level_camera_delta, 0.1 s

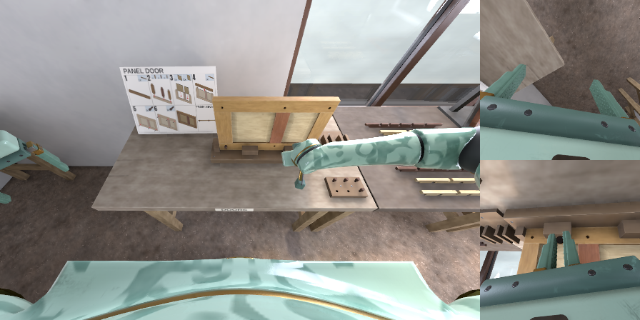R 208 500 364, 14 80 58, -98 19 -3, 12. L -496 348 181, 0 100 0, -71 1 -71, 108. Base. Head 0 55. Camera 611, 0 82 57, 100 0 0

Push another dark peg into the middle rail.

R473511515519497498488 L500500500
